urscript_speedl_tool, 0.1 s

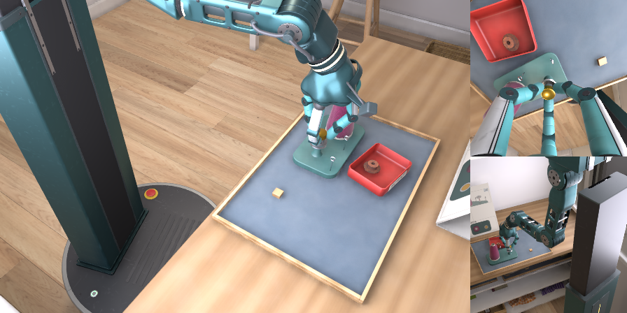R 159 521 570, 0 100 1, -100 0 2, 19, tips 0 -18 153, 15 9 152, -16 9 152. Base. Camera 1368, 0 72 70, 100 1 0

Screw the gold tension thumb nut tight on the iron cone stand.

speedl(in_tool([-0.001, 0.002, 0.005, 0.08, -0.01, -0.52]), a=5)
rq_move(219)
set_thumb([0.000, 0.000, 0.000])
set_index([0.004, 0.012, 0.004])
set_middle([-0.004, 0.012, 0.004])
set_base([0.000, 0.000, 0.00])
